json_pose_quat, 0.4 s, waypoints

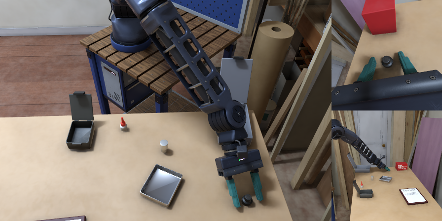R 521 794 17, 40 68 -61, 86 -51 0, 56. Camera 926 868 718, -51 -47 -72, -68 74 0
{"arm": {"position": [0.521, 0.794, 0.017], "rotation": [0.220, -0.780, -0.443, -0.384], "gripper": 0.056}}

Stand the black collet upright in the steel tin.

{"arm": {"position": [0.521, 0.794, 0.018], "gripper": 0.024}}
